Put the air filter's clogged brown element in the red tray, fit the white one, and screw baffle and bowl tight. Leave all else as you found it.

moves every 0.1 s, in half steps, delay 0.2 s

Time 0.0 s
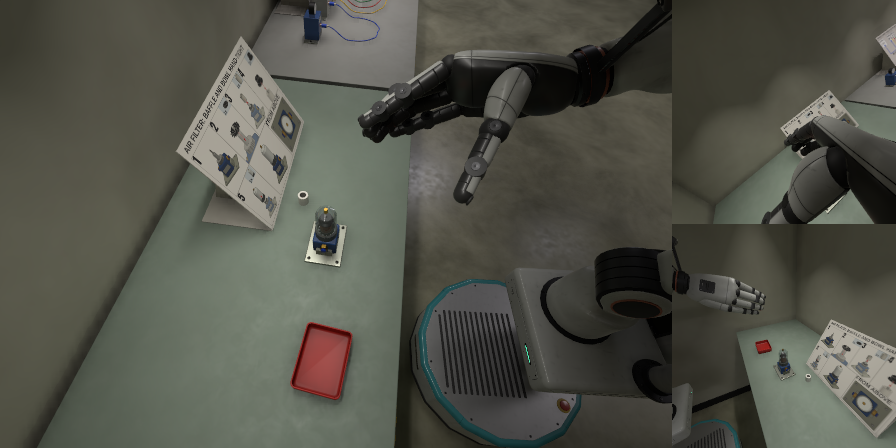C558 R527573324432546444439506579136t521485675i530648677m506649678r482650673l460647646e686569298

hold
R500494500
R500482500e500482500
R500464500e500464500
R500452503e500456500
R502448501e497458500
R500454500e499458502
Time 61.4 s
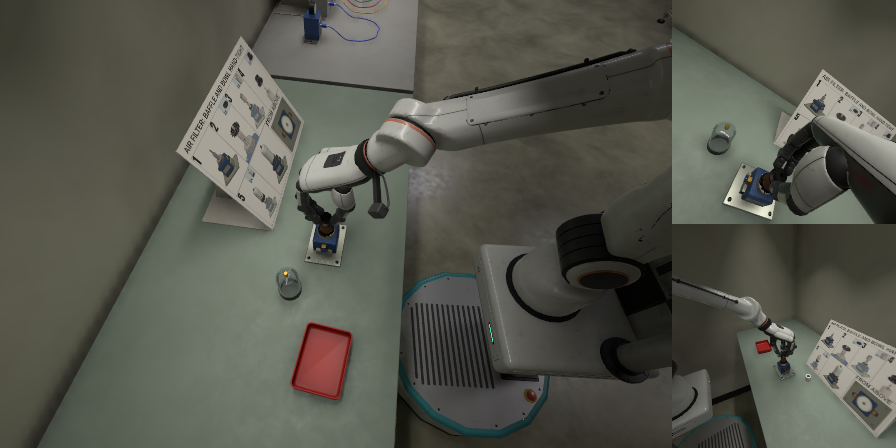C558 R497647348501600501404500529018t522546676i534585678m509586678r486561580l469559573e623544319

R502500501497464500500
R502500501496460502500
R502500501496456502500
R500500500497452500500
R500500500497446500500
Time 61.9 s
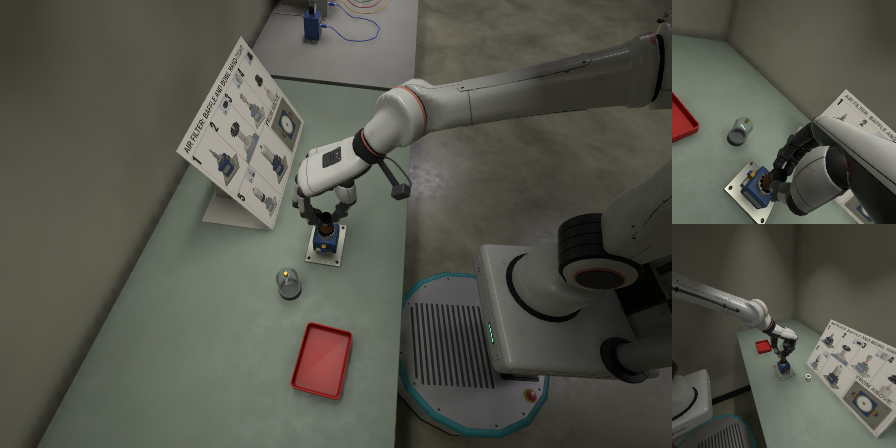C558 R497647348500600501400500494018t522546676i534585678m509586678r485561580l469559573e619544321

R500498500496436499500
R500498500497430497500
R500498500497420497500
R500498500496410499500
R500498500496404499500
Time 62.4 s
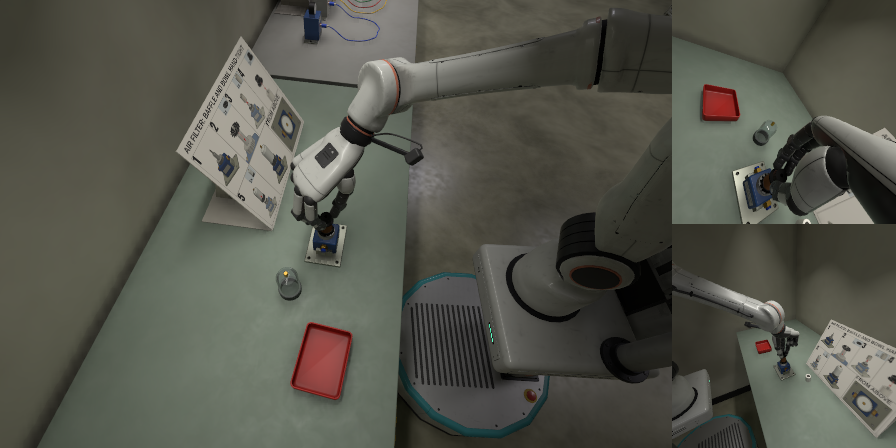C558 R497647348500600502419501442018t522546676i534585678m509586678r485561580l469559573e608546328

R500498500497402497500
R500498500498404496500
R500498500498412496500
R500498500498448496500t499511497i499496499
R500498500499484494500
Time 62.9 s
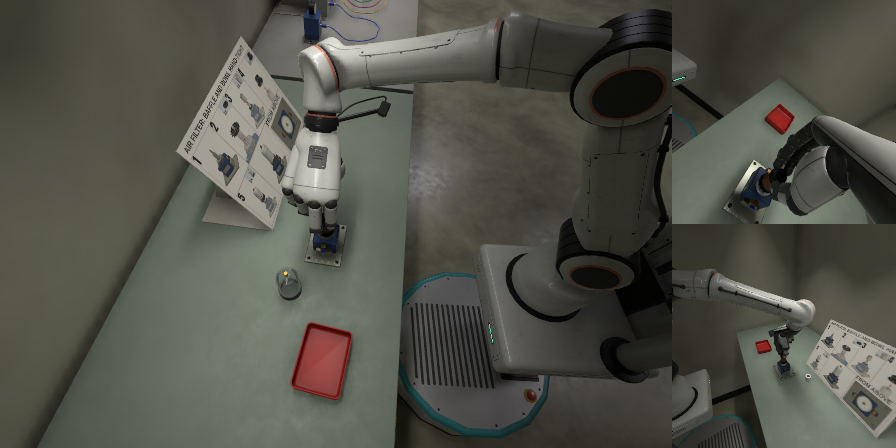C558 R497647348498600501496501400018t522546676i534585678m509586678r485561580l469559573e585556338

hold
Rt499509498
Rt499505498i500498499m500496498
R500498500500502500500t500502500i500499500m500499500
R501498498500504500500t500499500i500501500m500501500
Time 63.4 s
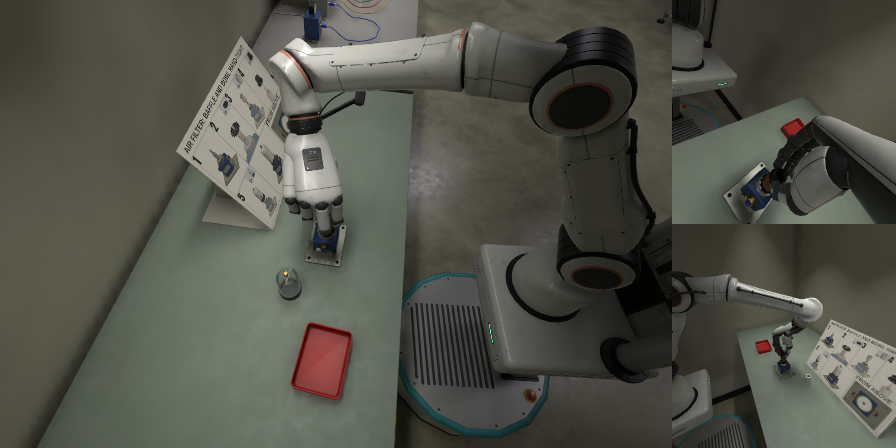C558 R497647348500600500519500402018t521546676i534585678m509586678r485561580l469559573e578560339

R501498498500506500500t500499500i500501500m500502500
R503498500500508500500t500498500i500502500m500502500
R503498500500520500500t500498500i500503500m500503500
R503498500500536500500t500495500i500507500m500506500r500499502l500499502
R503498500502562501500l500500504
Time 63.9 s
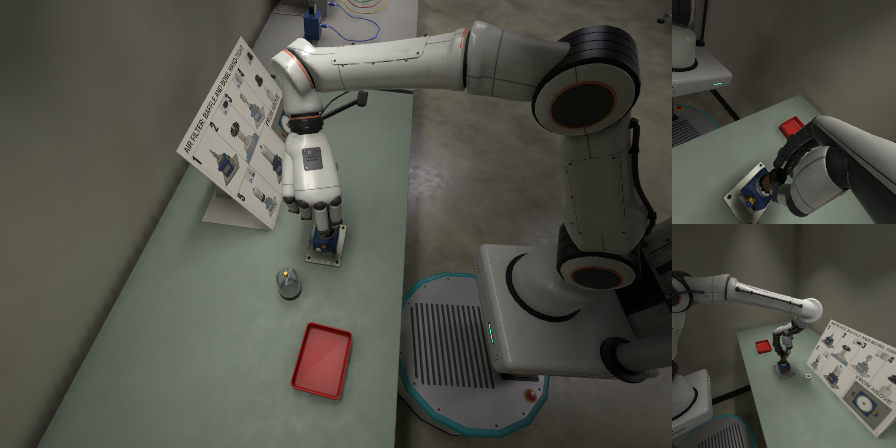C558 R497647348500600500515500401022t521544677i534586678m509588678r485561580l469559573e578560339

R503498500502586501500t500498500r500497508l501497507
R503496500500596503500r500498505l501499504
R503496500502598504500l502497505
R504496498502594504500r500500503l501498504
R506496499502586504500
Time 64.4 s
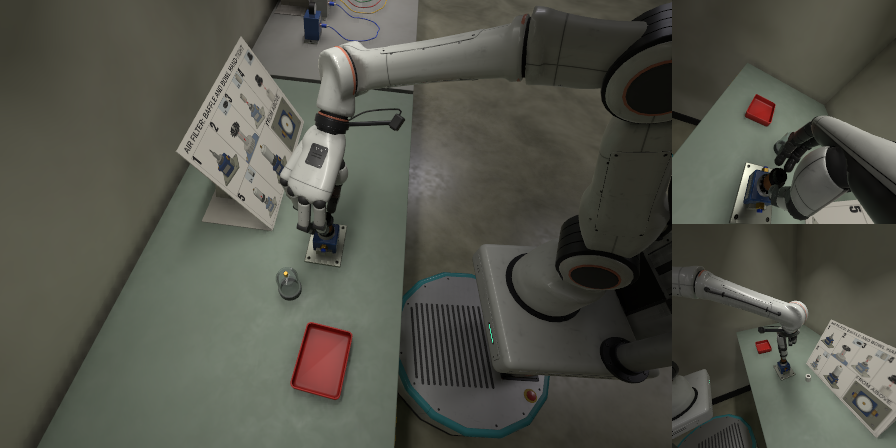C558 R497647348502600500454501411033t521539677i534593678m509594678r486558586l469557579e593551335

R504498501502576504500r500500503l501500503
R503498500505566504500r500500503
R503498500505558504500r500500503
R501496498503552503500r500500503
R501498498503546500500
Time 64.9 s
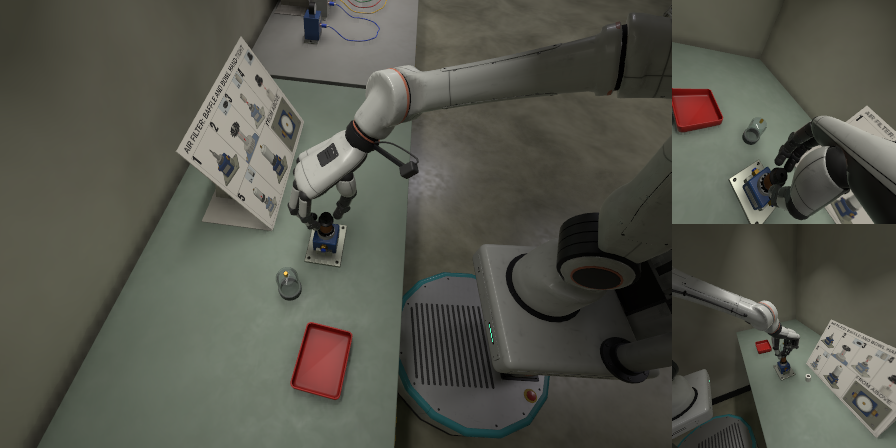C558 R497647348501600499403501475032t521540677i534593678m509594678r486558591l470555584e613544324

R501498498503542500500
R503498500504538501500
R503498500504534501500
R501500498502534501500
R500498500502534501500
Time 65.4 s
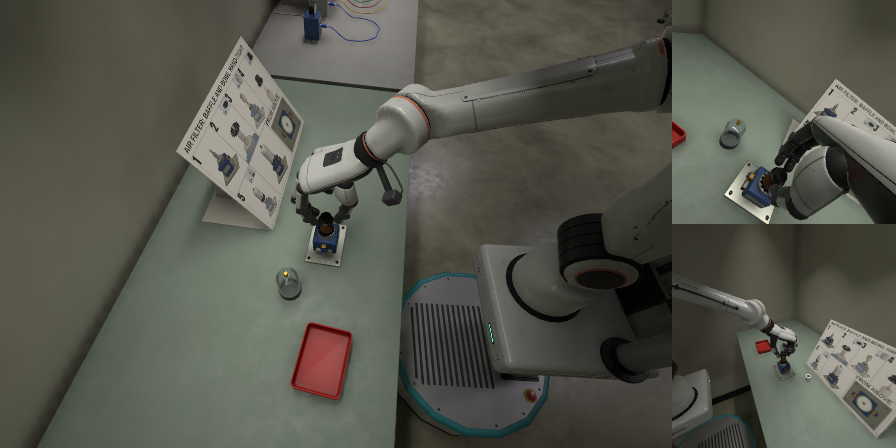C558 R497647348501600499401501513032t521540677i534593678m509594678r486558593l470555584e621544320

R502498501503536500500
R502498501503538500500
R500500500503542500500
R500500500503548497500
R500500500503560497500
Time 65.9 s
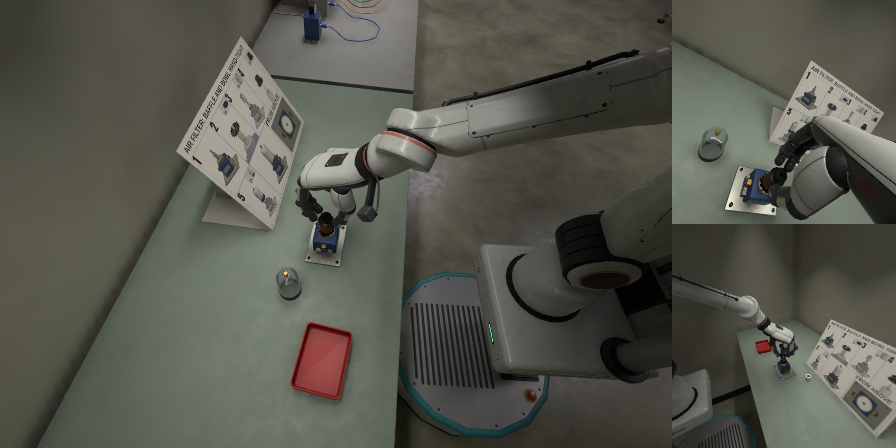C558 R497647348500600499413500549032t521540677i534593678m509594678r486558593l470555584e623543319

R499498502503572500500
R500498500503580500500
R500498500504590498500
R500498500503596497500
R500500500503598497500
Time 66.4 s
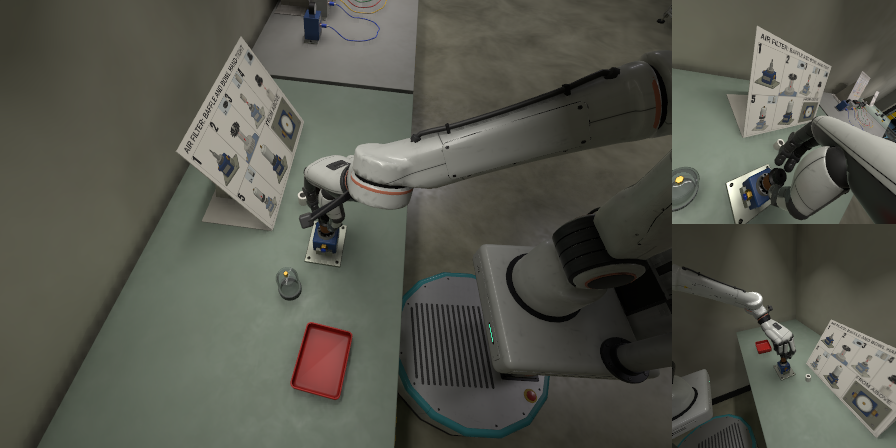C558 R497647348499600499461501592032t521540677i534593678m509594678r486558593l470555584e614544319

R500500500501602496500
R500502500501604496500
R500502500500608497500
R500502500500608497500
R500502500498606496500
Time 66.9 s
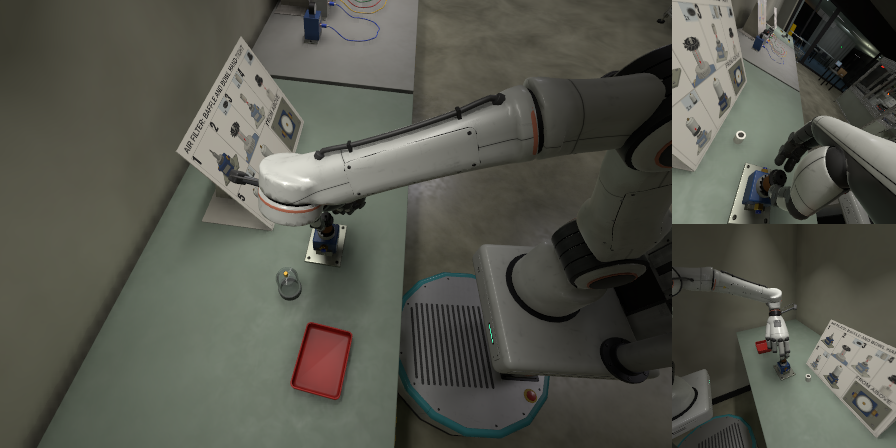C558 R497646348499600500544500590032t521540677i534593678m509594678r486558593l470555584e587552318

R503502500497606497500
R502502501498608499500
R502500501498606499500
R502500501497596500500
R502498501497558500500
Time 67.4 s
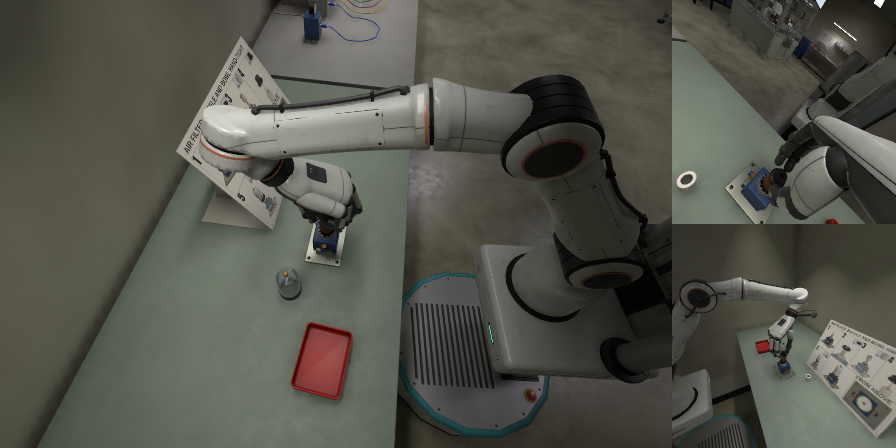C558 R497647348500600501600500499032t521540677i534593678m509594678r486558593l470555584e566567326

R503498500
hold
hold
R502498501499498502500t500504500i500496500m500495500
R502498501500496500500t500505500i500494500m500494500
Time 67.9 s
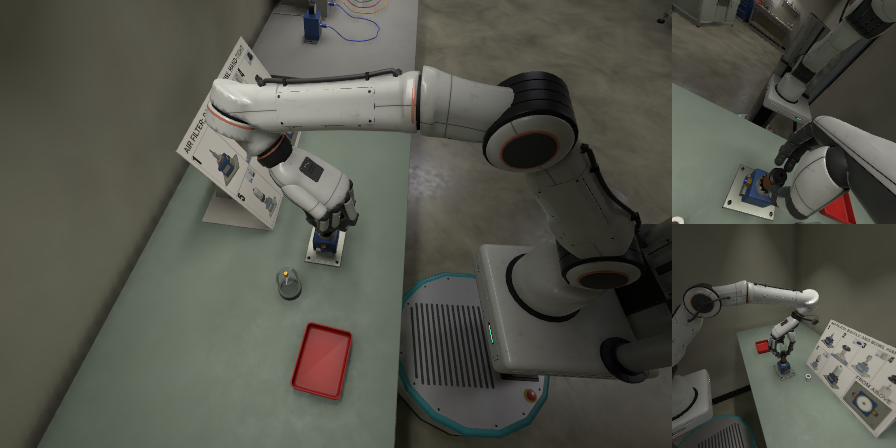C558 R497647348500600500593500464032t521540677i534593678m509594678r486558593l470555584e564570332

R503498500500494500500t500505500i500494500m500494499
R503500500500490500500t500504500i500494500m500494499
R503500500500478500500t500504500i500495500
R502500501500460500500t500502499i499499499m500498499
R502500501500432500500t500506498i499498498m500497498r500500498l500501498
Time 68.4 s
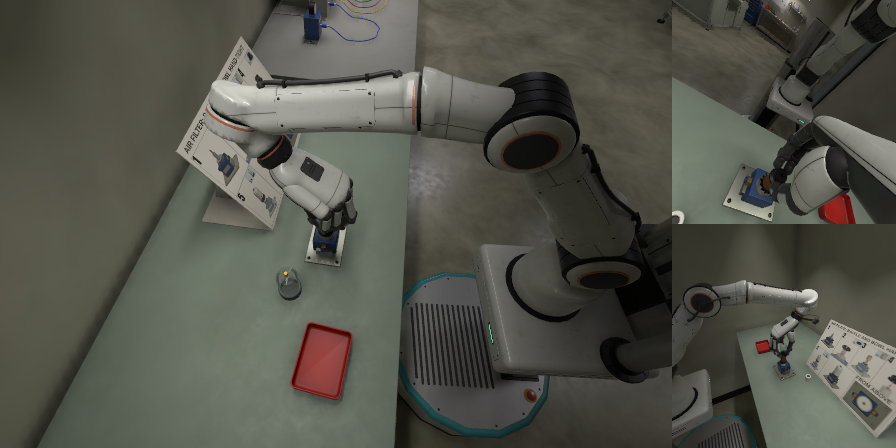C558 R497647348500600500596500471020t521545677i534586678m509587678r486558593l470555584e564570332

R503500500502406501500i499498499r500500496l500501497
R503498500502394501500r500500496l501500496
R504498501500392500500r500500496l501501496
R503498503501392498500r500501496
R503498503502392501500l500501498
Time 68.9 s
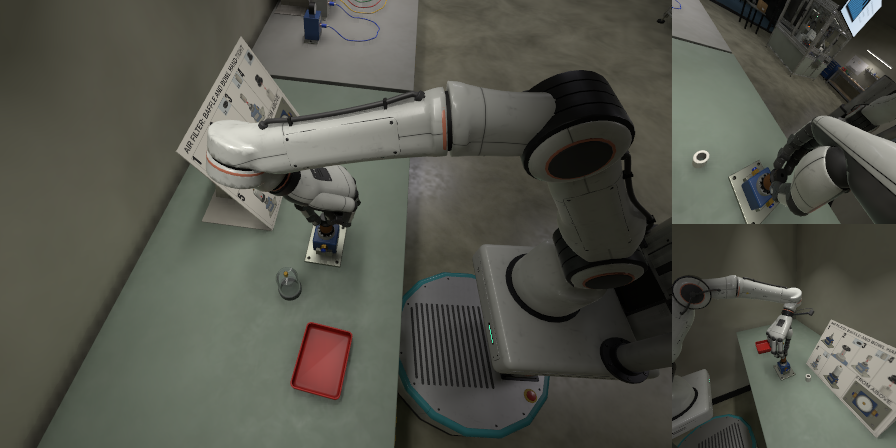C558 R497647348500600499589501546019t521545676i533586678m509587678r486558589l470556581e569563323

R503498503502394501500
R503498503502398501500
R503498503500400503500
R504498501500404503500
R506500502500402503500
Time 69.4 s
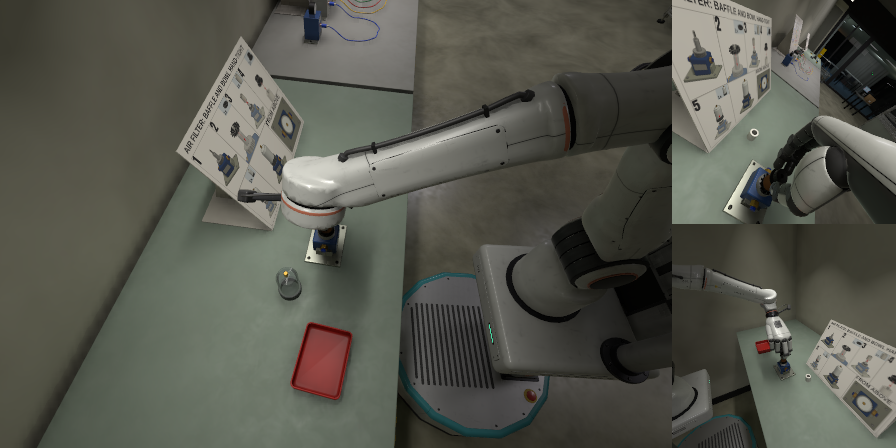C558 R497647348501600499518501598019t521544677i533585678m509586677r486558586l470557578e593550318

R505500504500402503500
R506500502499414504500
R504500501497428503500
R503500503499442502500
R503502503499452502500
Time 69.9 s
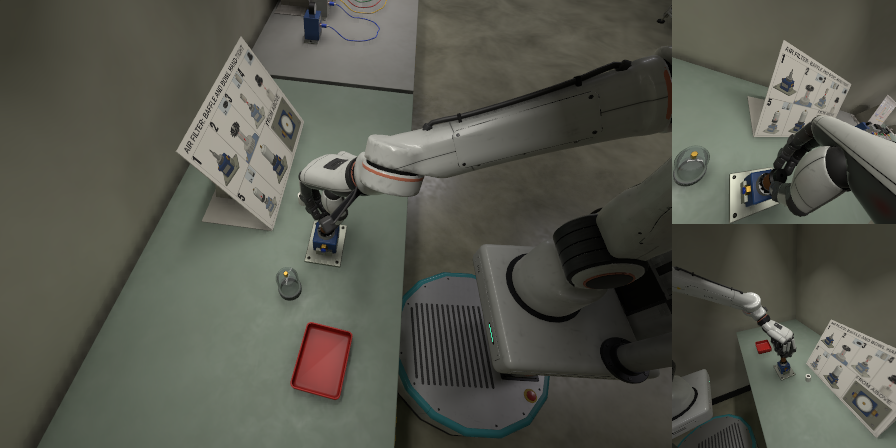C558 R497647348501600500433501574019t522545676i533585678m509586677r486558586l470557578e618544319

R503500503497456503500
R503500503497462503500
R503500503499464502500
R503500503499466502500
R502500501497466500500
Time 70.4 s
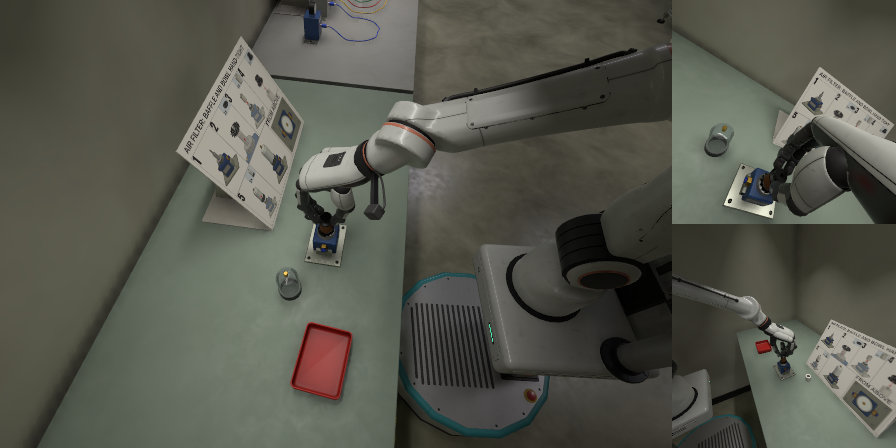C558 R497647348501600501406500533019t522545676i533586678m509587678r486558586l470557578e623544319

R502500501497466500500
R502500501497464500500
R502500501497460500500
R502500501497456500500
R502500501497452500500
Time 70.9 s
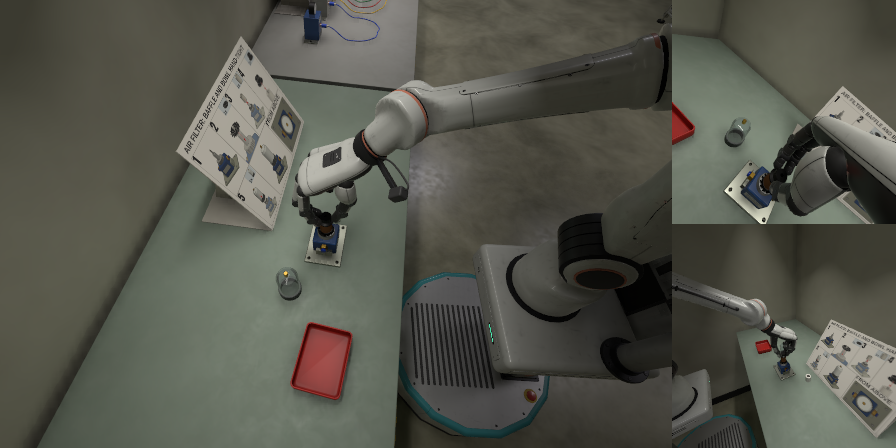C558 R497647348501600501400501499019t522545676i534586678m509587678r486558586l470557578e621544320

R502500501497446500500
R500498500497438500500
R500498500497430500500
R500498500496420499500
R500498500496410499500
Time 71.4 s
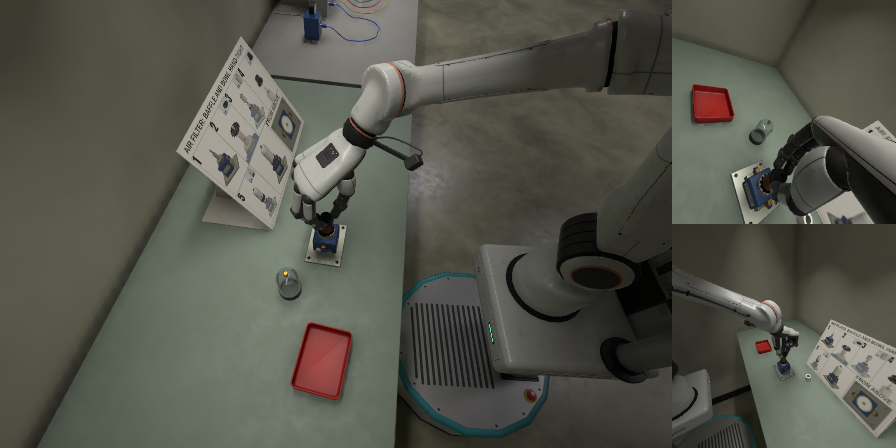C558 R497647348500600502414501449019t522545676i533586678m509587678r486558586l470557578e611545325

R499498502497404497500
R500498500497402497500t499506498r500501498l500501498
R500498500497404497500t499507498i500496499m499496499r500501497
R500498500498412496500t499508498m499495498l500501498
R500498500498444496500t500509498r499501497l501500498
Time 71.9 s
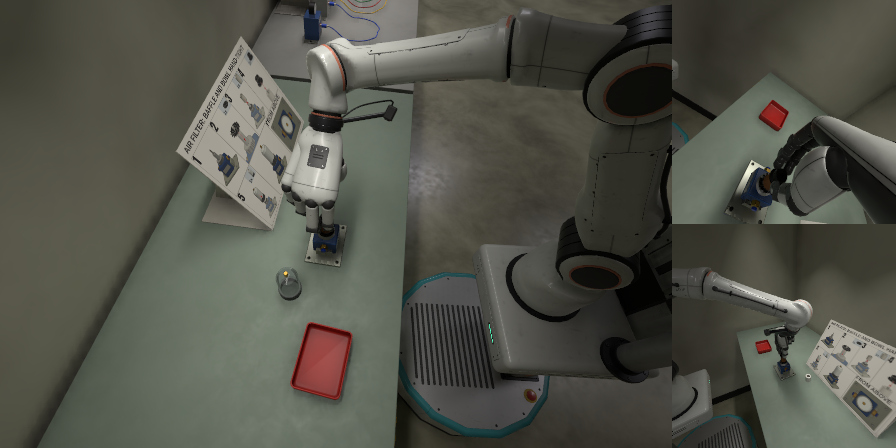C558 R497647348498600501484501401019t521546676i534586678m509587678r486559585l469558577e590553337

R498498499498480496500t500510498i499495499m500494498l501501498
Rr500501497l500501498
hold
Rt500508498i499496499m500495498l500500499
R503498500501502498500t500503499i500499499m500498499r499500500
